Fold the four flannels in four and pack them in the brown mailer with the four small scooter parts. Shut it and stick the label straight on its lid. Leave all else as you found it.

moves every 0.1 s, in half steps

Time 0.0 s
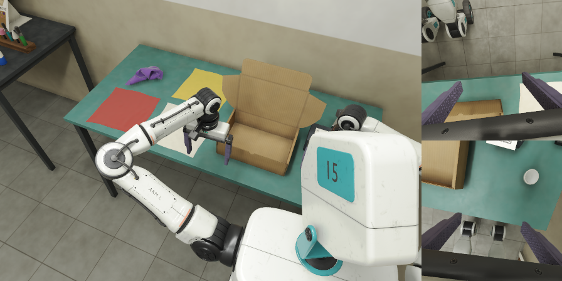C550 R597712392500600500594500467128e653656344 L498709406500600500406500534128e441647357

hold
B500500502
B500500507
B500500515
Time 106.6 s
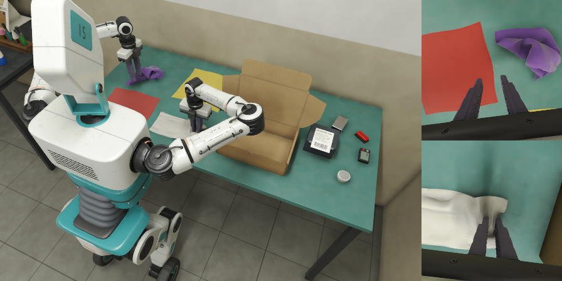C550 R485752471500600500592500460014e532669415 L410728538500600500539500592039e343664504

R500506500500500502508
hold
R500504498498500500507
hold
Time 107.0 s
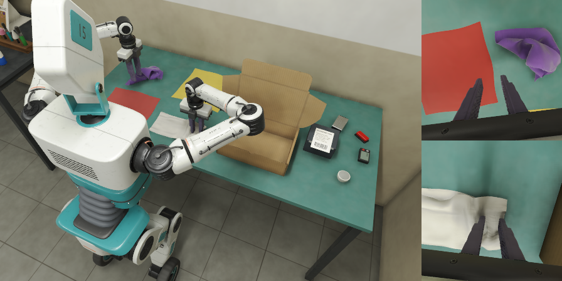C550 R485752471500600500592500460028e532670415 L410728538500600500539500592039e343664504

R500504500500500500508
hold
R498504500500500500508
hold
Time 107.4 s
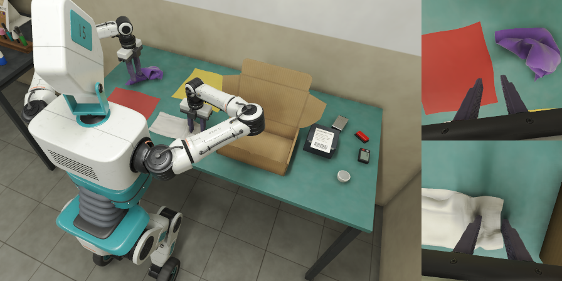C550 R485752471500600500592500460044e532670414 L410728538500600500539500592039e343664504

R498502500
R498494500
R498482500
R500468500
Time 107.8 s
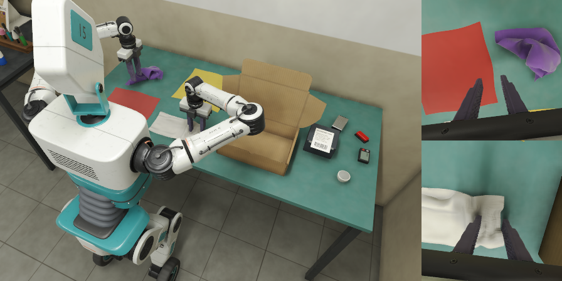C550 R484750471500600500592500460044e532669414 L410728538500600500539500592039e343664504

R500462500
R500474500
hold
hold
hold
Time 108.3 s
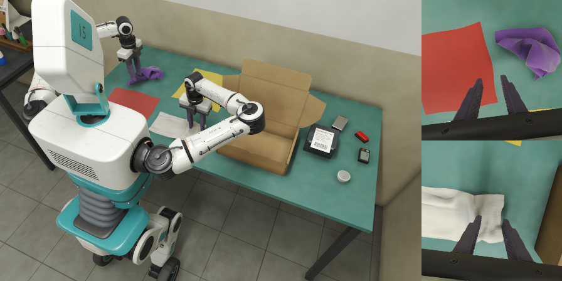C550 R485745471500600500592500460044e532667413 L410728538500600500539500592039e343664504

R477496511
R454490520e474484541
R445488524
R445490522 L500500500
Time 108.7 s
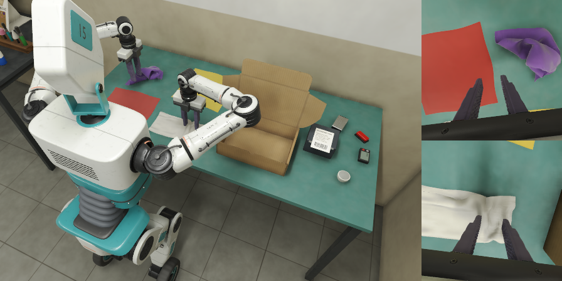C550 R477743474500600500592500460044e528665420 L409728538500600500539500592039e343664504

R445492522
R447494522
R447496522
R447498522
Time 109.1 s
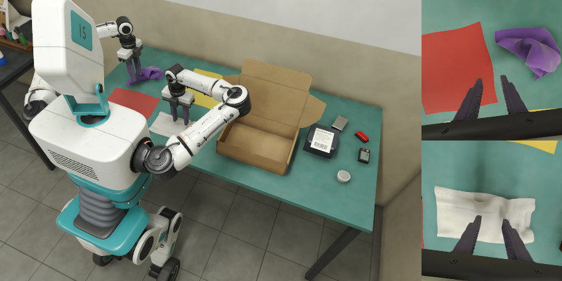C550 R465742479501600500592499460044e520663430 L410728538500600500539500592039e343664504

R447500522
R446502520500500502503e461494536
R446502520
R447502522502500500504
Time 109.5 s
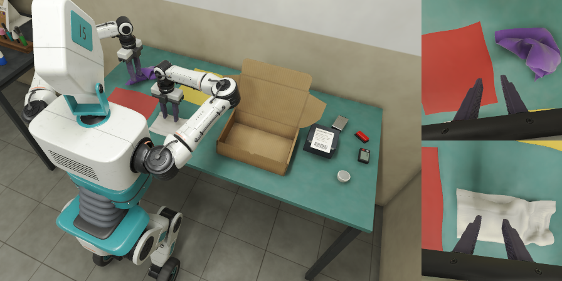C550 R453742484500600499592500460047e512663438 L410728538500600500539500592039e343664504

R447506522
R447508522
R448508520500500500500
R450508519
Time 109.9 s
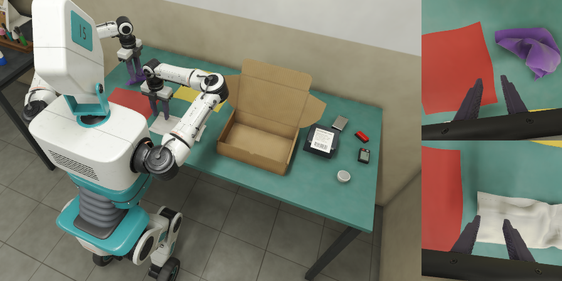C550 R442744488500600500592500460048e502664445 L410728538500600500539500592039e343664504

R469506511
hold
hold
hold
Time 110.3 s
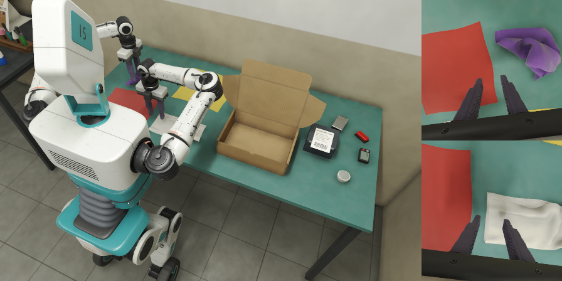C550 R438744490500600500592500460048e498665448 L410728538500600500539500592039e343664504

R508512494500496500500
R513524487499492498500
R515526487499492498500
R511520490499492498500
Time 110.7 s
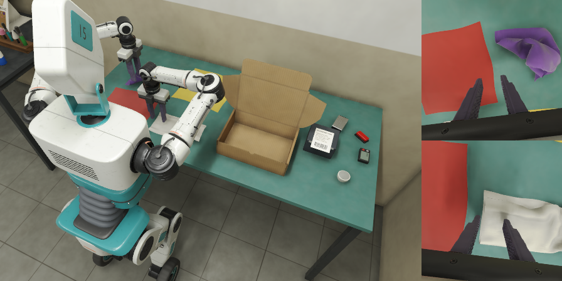C550 R440748488501600499593499464048e500666447 L410728538500600500539500592039e343664504

R505516495500494498500
R500514498
R500512500
R500510500
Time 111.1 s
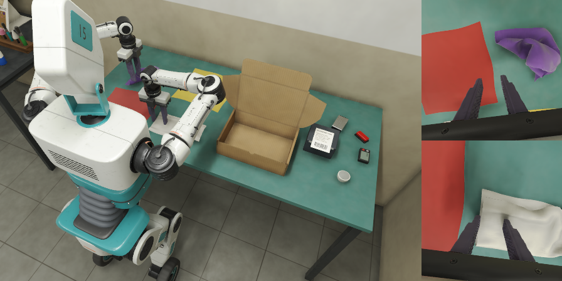C550 R441751487502600499594498467048e501668447 L410728538500600500539500592039e343664504

R500508500
R500506500
hold
R500502500498500500503
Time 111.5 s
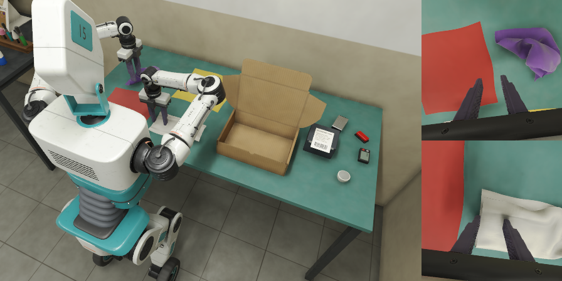C550 R441752487502600500594498467048e501668447 L410728538500600500539500592039e343664504

hold
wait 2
R500504500500500500497
hold
hold
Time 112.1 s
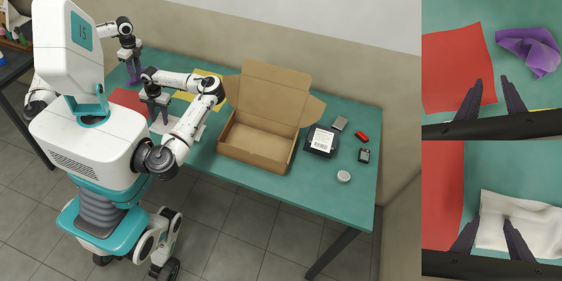C550 R441752487502600499594498467050e500668447 L410728538500600500539500592039e343664504

R500502500500500498492
hold
hold
hold
R502502499500500500496
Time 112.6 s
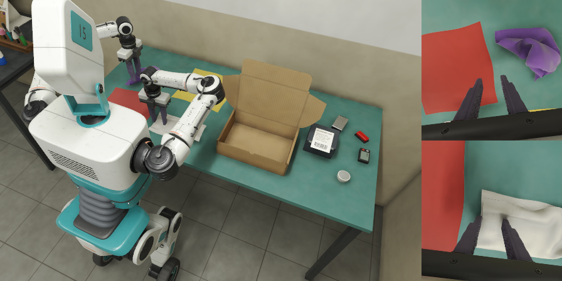C550 R440752487502600499594498467043e500668448 L410728538500600500539500592039e343664504

R505504497
R507502498498500500494
R507502498
R507502498499500498495
